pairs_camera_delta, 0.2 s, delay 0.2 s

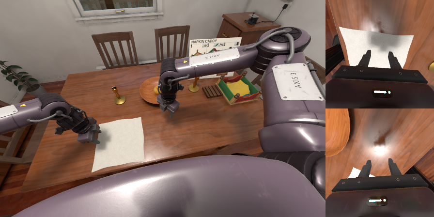R 26 24 622, 0 56 83, 74 56 -37, 50. L -351 153 588, 0 56 83, -20 -81 55, 51. Base. Head -12 56. Camera 663, 0 -56 -83

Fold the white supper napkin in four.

R: position x=-75 y=+44 z=-11 rotation rx=-0.1 ry=+9.1 rz=+13.1 | L: position x=-4 y=+6 z=+2 rotation rx=+0.0 ry=-0.1 rz=+0.0 | base forward=+0 left=+0 turn_left=+0.0
